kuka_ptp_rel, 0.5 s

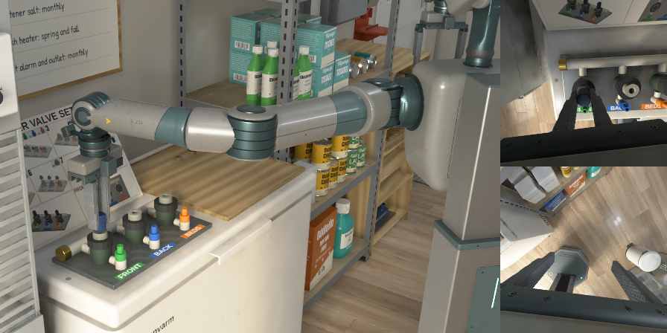R joints 112 35 -82 110 -66 103 -101, 504 -140 1162, 0 0 -100, 0 -100 0, 128. L joints 84 125 -86 68 93 -91 -8, 8 911 963, 0 0 -100, 76 -66 0, 27. Torso joints 677. Base. Camera -1382 915 1691, 89 -22 -40, -23 -97 4

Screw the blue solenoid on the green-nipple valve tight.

L: PTP_REL {A1 0.51, A2 -0.10, A3 0.04, A4 -0.06, A5 -0.40, A6 -0.41, A7 -58.75}
L: GRIP(22.9)
